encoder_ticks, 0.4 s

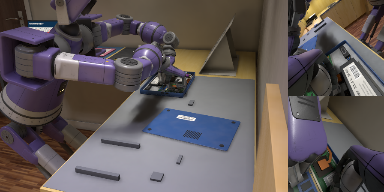R joints 111 -13 -90 84 43 -77 70, 453 261 17, 1 0 -100, 86 50 1, 1, tips 17 35 107, 18 58 108, 6 44 75, -10 40 66. L joints 125 90 -104 109 123 -69 -83, 371 335 11, 0 0 -100, 0 100 0, 0, tips 18 -41 101, 20 -54 102, 7 -44 71, -10 -40 63. Torso joints 313. Base. Camera 735 -913 514, -32 86 -39, 94 33 -5
3313,1897,1019,2998,2532,1173,2847,1,17,35,107,18,58,108,6,44,75,-10,40,66,3465,3077,865,3288,3452,1269,1109,0,18,-41,101,20,-54,102,7,-44,71,-10,-40,63,313,0,0,2048

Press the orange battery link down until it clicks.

3313,1896,1019,2998,2531,1172,2848,2,17,35,107,17,59,109,6,44,75,-10,40,67,3460,3081,872,3289,3451,1268,1108,0,19,-44,102,20,-52,104,7,-44,66,-10,-41,58,313,0,0,2048
